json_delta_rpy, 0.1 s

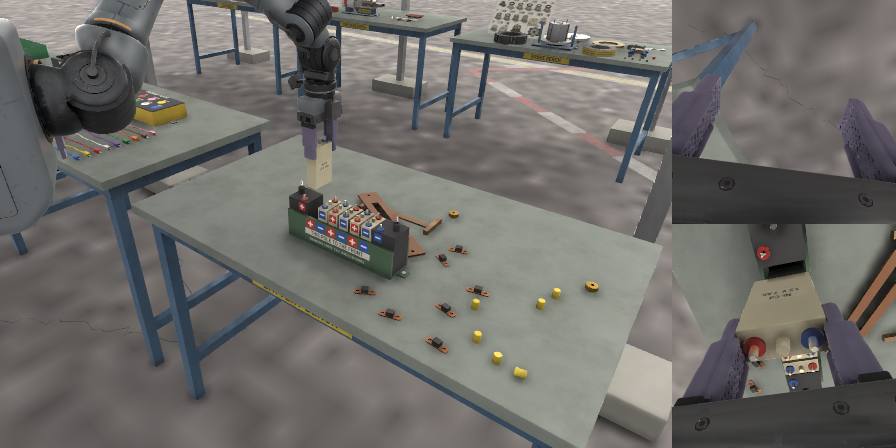R 134 -660 239, 0 0 -100, 46 -89 0, 58. L 577 -52 147, 0 0 -100, 0 100 0, 94. Base. Camera -808 -280 660, 78 -35 -52, -40 -91 1

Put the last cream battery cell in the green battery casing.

{"right": {"position": {"x": -0.6, "y": -1.0, "z": -1.6}, "grip": 0.51}}
